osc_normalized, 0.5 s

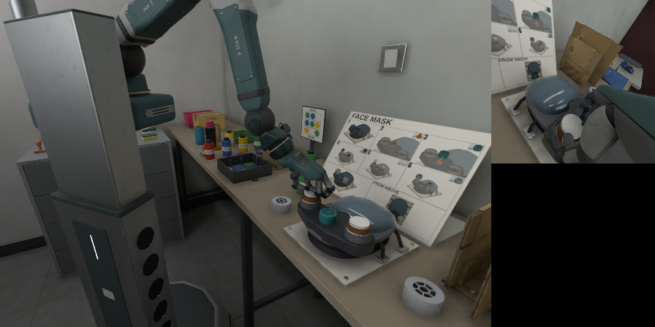R 94 -538 111, 27 -10 -96, -34 -94 0, 21, tips 17 22 106, 17 71 108, 6 44 68. Base. Camera -492 -613 420, 85 38 -36, 40 -92 -3

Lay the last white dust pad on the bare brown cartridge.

[0.000, -0.003, 0.095, 0.000, 0.000, 0.000, 0.34, -0.010, -0.055, 0.013, -0.009, 0.064, 0.002, 0.000, 0.000, 0.018, 0.000, 0.000, 0.000]
